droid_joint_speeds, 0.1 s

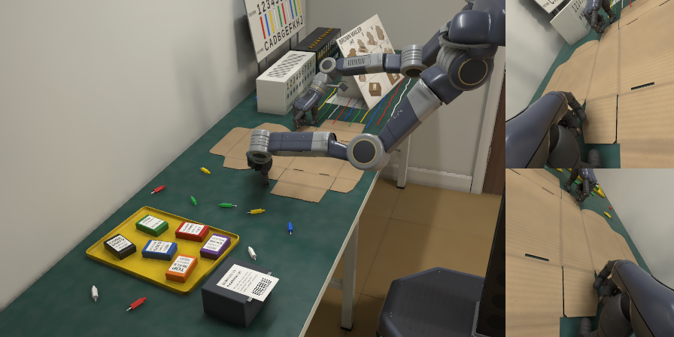R joints 28 53 -53 35 87 -62 -80, 627 -189 0, 6 12 -99, 44 89 14, 30, tips 15 16 107, 16 78 107, 6 44 75, -10 40 66, -21 39 60. L joints 27 48 -43 40 75 -64 -76, 621 181 0, 7 -12 -99, -48 87 -14, 29, tips 15 -16 107, 16 -78 107, 6 -44 74, -10 -40 66, -21 -39 59. Torso joints 592. Base. Camera -7 1482 858, 40 -77 -50, -90 -43 -5

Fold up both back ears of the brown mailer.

[0.27, -0.21, -0.14, 0.60, -0.20, -0.01, 0.33, 0.69, 0.000, 0.000, 0.000, 0.000, 0.000, 0.000, 0.000, 0.000, 0.000, 0.000, 0.000, 0.000, 0.000, 0.000, 0.000, -0.01, -0.02, -0.01, 0.07, -0.03, 0.01, 0.07, 0.70, 0.000, 0.000, 0.000, 0.000, 0.000, 0.000, 0.000, 0.000, 0.000, 0.000, 0.000, 0.000, 0.000, 0.000, 0.000, 0.000, 0.000, 0.000, 0.00]
